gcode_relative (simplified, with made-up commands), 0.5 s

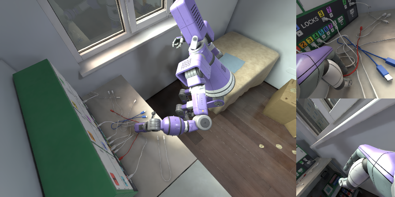R 278 -282 127, 22 91 -36, 97 -24 0, 13, tips 15 27 124, 15 66 125, 6 44 74, -10 41 66. L 366 534 20, 8 -24 -97, -94 -33 0, 8, tips 15 -31 124, 15 -64 125, 6 -44 74, -10 -41 66. Base. Camera 135 865 1006, 22 -50 -84, -95 -29 -7

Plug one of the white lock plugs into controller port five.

T1 G91 G1 X0.0 Y0.0 Z0.0 A0.0 B0.0 C0.0 S12.1
T2 G91 G1 X-0.1 Y-0.1 Z-4.8 A0.0 B0.0 C0.0 S1.9
T2 M100 (thumb) 0.1 -4.9 0.0
T2 M100 (index) 0.2 3.4 0.0
